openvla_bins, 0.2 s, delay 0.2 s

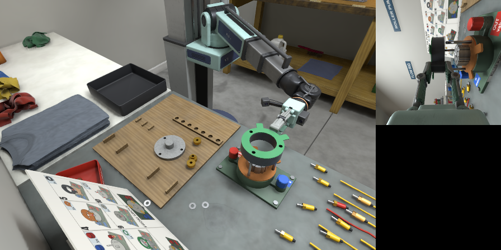R 245 19 620, -68 51 -53, 5 75 66, 30. Camera 581, -6 -73 -68

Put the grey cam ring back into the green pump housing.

128 130 129 128 128 128 47
